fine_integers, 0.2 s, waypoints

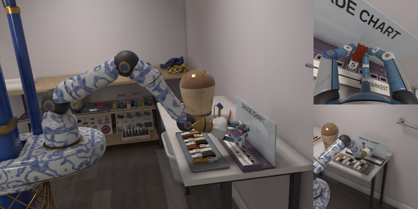R 788 -172 100, 96 -9 -28, -11 -99 -5, 24, tips 0 -36 147, 11 5 147, -10 6 147. Camera 229 -1185 578, 19 94 -29, 97 -22 -8
78805,-17196,9985,24845,-1812,18664,2387,0,-3617,14737,1057,550,14695,-1010,595,14665

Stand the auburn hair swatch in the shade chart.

78800,-17181,9992,24848,-1808,18661,2206,0,-3276,14782,1052,546,14697,-966,547,14684
